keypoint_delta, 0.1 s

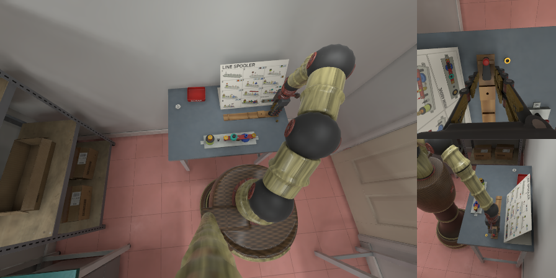R 438 979 580, 0 100 0, 8 0 -100, 38. Camera 1029, 0 93 36, 100 0 0

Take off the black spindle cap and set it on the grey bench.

R499469499500500496499500505
